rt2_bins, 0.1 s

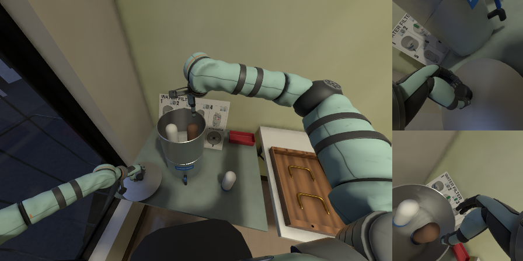R 512 -64 413, 0 0 -100, 100 1 0, 63, tips 13 1 105, 18 77 105, 3 78 105. L 439 229 55, 0 0 -100, -77 64 0, 30, tips 13 -16 105, 18 -59 105, 3 -58 105. Base. Camera 104 -12 726, 67 -11 -73, -16 -99 1

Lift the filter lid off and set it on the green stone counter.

0 128 128 128 128 128 128 55 128 128 128 128 128 128 128 128 128 128 128 128 128 128 128 151 128 128 128 128 127 128 128 127 128 128 128 128
